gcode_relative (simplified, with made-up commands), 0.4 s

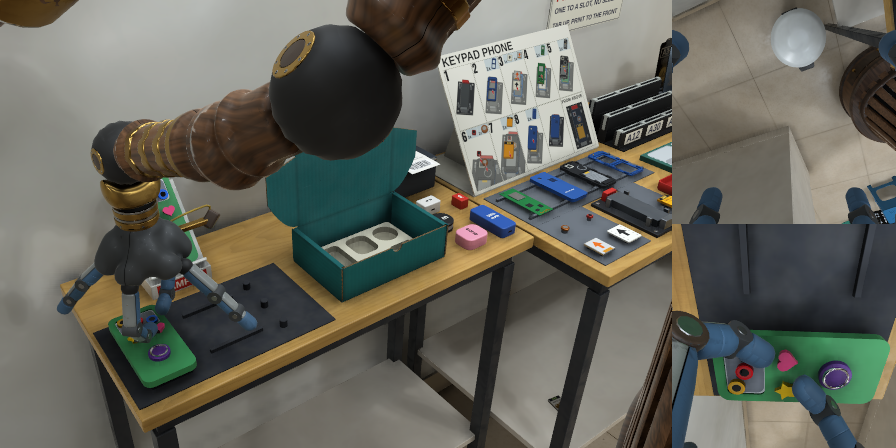R 635 -54 894, 0 0 -100, -38 93 0, 29, tips 0 -24 163, 143 0 160, 0 24 163, -144 0 159. L 730 242 1122, 0 0 -100, 0 -100 0, 195, tips 0 110 179, 110 0 179, 0 -110 179, -110 0 179. Camera 3 489 1552, 43 -73 -52, -86 -50 0

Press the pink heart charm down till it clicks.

T1 G91 G1 X-1.5 Y1.1 Z6.1 A0.0 B0.0 C-4.0 S38.2
T1 M100 (thumb) 0.0 -5.3 0.0
T1 M100 (middle) 0.0 4.4 -0.1
T1 M100 (ring) -1.1 0.0 -0.2
